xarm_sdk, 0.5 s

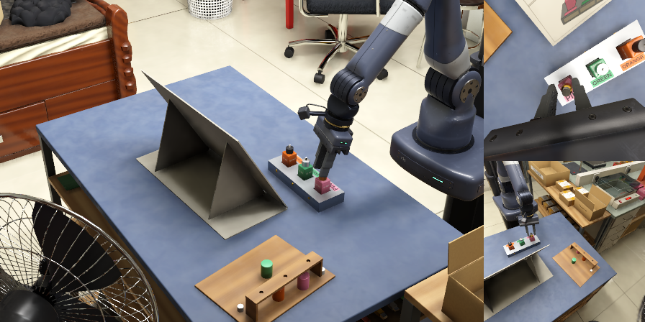R 460 -54 100, 25 -8 -97, -35 -94 -1, 28. Base. Camera 1508 997 1150, -50 -65 -57, -79 61 -1
arm.set_servo_cartesian([460.4, -54.2, 99.8, -179.6, -15.0, -20.5])
arm.set_gripper_position(215)
base.move(0.0, 0.0, 0.0)

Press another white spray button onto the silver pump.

arm.set_servo_cartesian([484.1, -21.9, 120.3, -180.5, -13.3, -16.6])
arm.set_gripper_position(238)
base.move(0.0, -0.1, 0.0)
